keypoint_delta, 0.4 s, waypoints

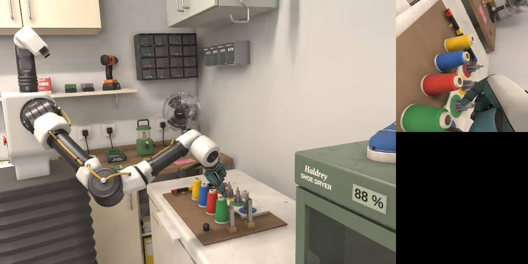R 62 430 1124, 44 89 11, -23 0 97, 37, tips 15 11 124, 15 82 125, 7 43 74, -10 40 66, -21 39 60. Base. Camera 545, -1 19 98, 100 4 0

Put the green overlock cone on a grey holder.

R500515500498499504500499495t500501500i500500500m500500500r500499499l500500499 B500500500
